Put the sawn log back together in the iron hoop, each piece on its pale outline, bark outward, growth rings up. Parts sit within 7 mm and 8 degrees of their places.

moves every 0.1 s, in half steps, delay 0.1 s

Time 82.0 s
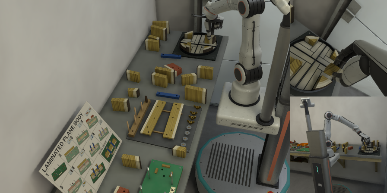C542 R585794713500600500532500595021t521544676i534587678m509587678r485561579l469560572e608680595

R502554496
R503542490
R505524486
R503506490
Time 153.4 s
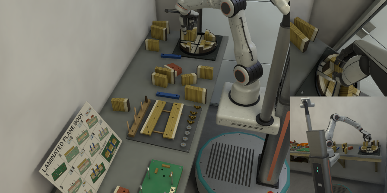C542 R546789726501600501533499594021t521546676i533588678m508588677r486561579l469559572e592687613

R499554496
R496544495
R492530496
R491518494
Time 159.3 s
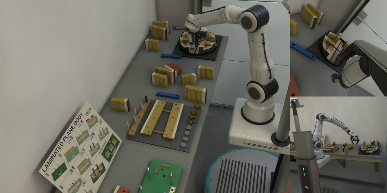C542 R553788674501600501525498597035t521538676i533595678m509596678r486558594l469555585e611681560

R476508399498476501500
R478510398497476500500
R476510396496476501500
R476510399496478501500
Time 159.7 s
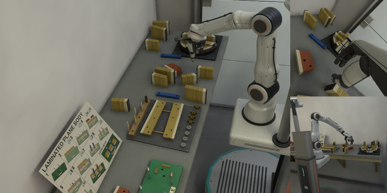C542 R548790650501600502506498600035t521538676i533595678m509596678r486558594l469555585e621678545

R480514404496480501500
R481516415496482501500
R487518441497486500500
R492518461497492500500
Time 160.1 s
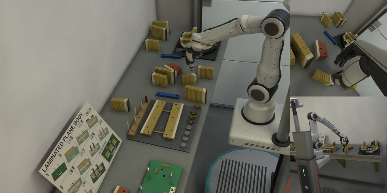C542 R544793632501600501491499600035t521538676i533595678m509596678r486558594l469555585e627678540

R498512480
hold
hold
hold
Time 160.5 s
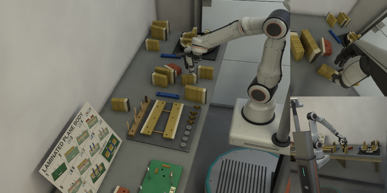C542 R543795629501600500489500599035t521538676i533595678m509596678r486558594l469555585e628678540

hold
hold
R501502494
hold
hold
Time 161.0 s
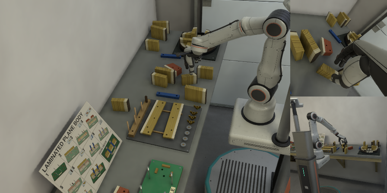C542 R543795629501600500489500599035t521538676i533595678m509596678r486558594l469555585e627678540

hold
R499512496500498500500
R499524498
R499534498
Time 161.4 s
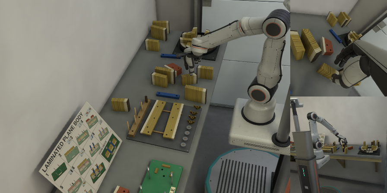C542 R543798629501600500488501599035t521538676i533595678m509596678r486558594l469555585e626678541

R500538497
R501534494
R502524496
R502514496
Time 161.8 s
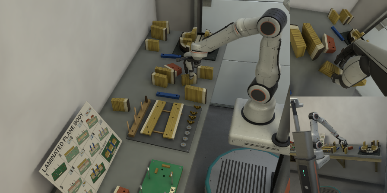C542 R543804629501600500488501599035t521538676i533595678m509596678r486558594l469555585e623678543

hold
hold
hold
Rt500505500i500495500m500495500
Rt500510500i500489500m500489500
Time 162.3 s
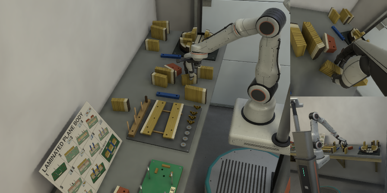C542 R543805630501600500488500599033t521539676i533594678m509594678r486558594l469555585e622678544

Rt500511500i500489500m500488500
Rt500502499i500499499m500500499r500500499
R501500494t501507497i499499498m500500498r500500497l501501497
Rt502513496i499497498m500498497r500500496l501501496
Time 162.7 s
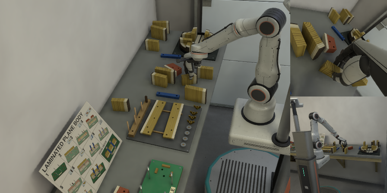C542 R543805630501600500488500599023t521543677i534588678m509589678r486558593l469555584e622678544

R499490496i499495498m500496498r500500496
R500474497i499494498m500495498r500500496l501501496
R503452498i499493498m500494498r500500496
R504428499t501510497r500501496l501501497
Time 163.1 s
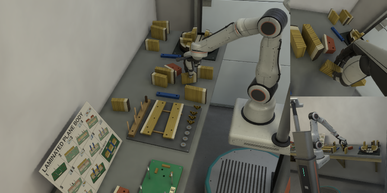C542 R543802630501600500489500599021t522546676i533589677m509589677r486558588l470557579e623678543

R505408504r500501496l500501497
R508400511500502500500
R514404527500504500500r499501496l500501497
R523414545500506500500
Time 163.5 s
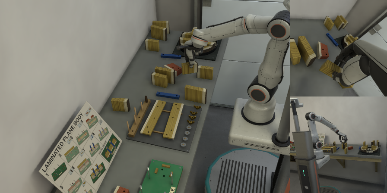C542 R544782632500600500490500599021t522546676i533588677m509588677r486558584l470558576e631679537

R533438565499508498500m500496499r499501497l500501497
R542468581500512500500
R546492590500512500500r500502498
R547502592502512499500
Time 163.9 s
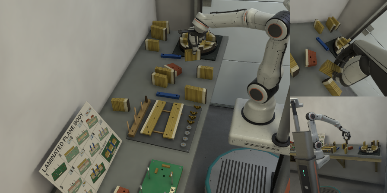C542 R551772648500600499496501600021t522546676i533588677m509589677r486559580l469559572e630678537

R547506592503514498500
R547506592504514499500
R547506592503512500500
R547506592503512500500
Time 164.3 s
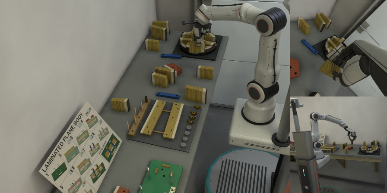C542 R561773671500600498506502600021t522546676i533588677m509589677r486561579l469559572e620679549

R548508594504512499500
R548508594504514499500
R547506592504514499500
R547506592504512499500
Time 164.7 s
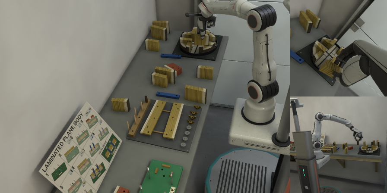C542 R571774693500600498516502599021t522546676i533588677m509589677r486561579l469559572e615681563

R546508590503512498500
R546510590503514500500
R546514590503512500500
R547518589504512499500
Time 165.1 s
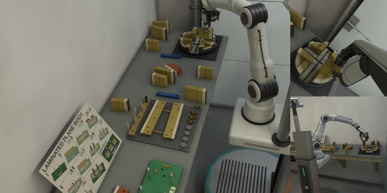C542 R580776713500600498525502597021t522546676i533588677m509589677r486561579l469559572e612688579

R544524584504512499500
R537532575504512499500
R527536554504508499500
R516534528
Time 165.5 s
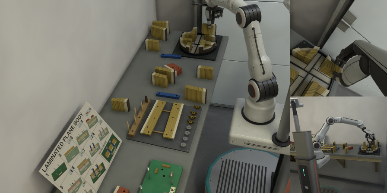C542 R588782730500600498532502595021t522546676i533588677m509589677r486561579l469559572e611696593

R506524508503502500500
R500512497
hold
hold
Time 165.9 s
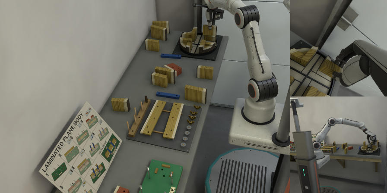C542 R589786732500600499533501595021t522546676i533588677m509589677r486561579l469559572e611698595

R502500496502500499500
hold
hold
R504512495
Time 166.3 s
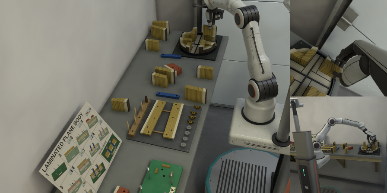C542 R589786732501600499533501595021t522546676i533588677m509589677r486561579l469559572e611698595

R504528495503502500500
R504546495t500511497i500495499m499495498
R502554496
R505556496
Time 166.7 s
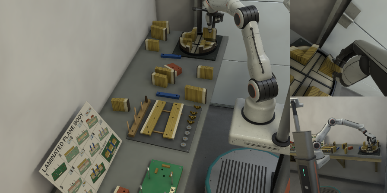C542 R589795732500600500533500594021t521546676i534588678m509589677r486561579l469559572e610699597

R509548499
R512532499
R512518499
R509508499
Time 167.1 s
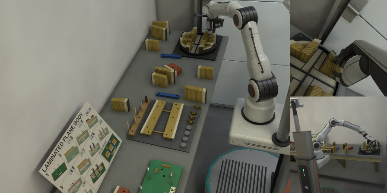C542 R590802732500600500533500594021t521546676i534588678m509589677r486561579l469559572e610701599

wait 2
Rt501508498i499496499m500496499
Rt500503500i500499500m500499500
Rt500499500i500501500m500501500
Rt500499500i500501500m500501500
